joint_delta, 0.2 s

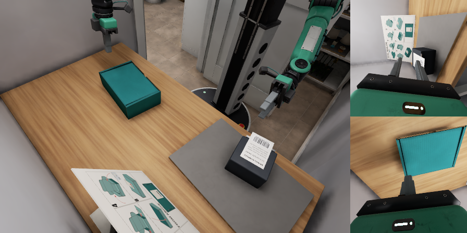R joints 30 8 -26 77 24 -90 22, 654 -131 172, 13 14 -98, -4 99 14, 0. L joints -37 -3 23 110 101 -12 -12, 365 422 157, 95 19 -26, -29 11 -95, 37. Torso joints 901. Base. Camera 869 575 642, -40 -47 -78, -81 58 6

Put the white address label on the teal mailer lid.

L498498502495562520471497 B500500500
